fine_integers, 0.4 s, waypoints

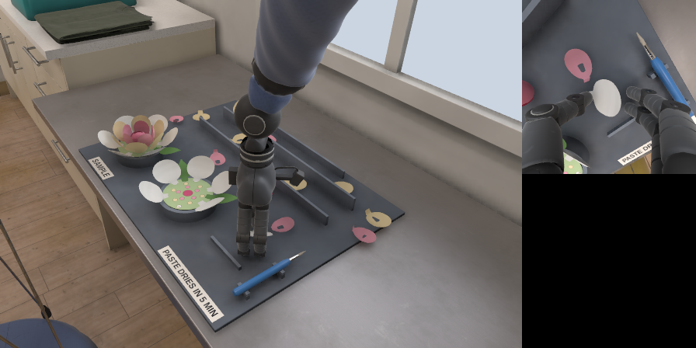R 391 -580 31, -2 -1 -100, -90 -45 2, 56, tips 0 -40 177, 15 38 178, -15 38 178. Base. Camera -132 -900 634, 69 41 -60, 53 -85 3
39123,-57966,3118,26544,-16437,-88,5558,0,-3967,17698,1517,3845,17813,-1517,3838,17838,0,0,0

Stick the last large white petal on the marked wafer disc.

39917,-57633,3091,26549,-16434,-78,4131,0,-3157,17661,1517,3130,17778,-1517,3078,17803,-1,-1,3
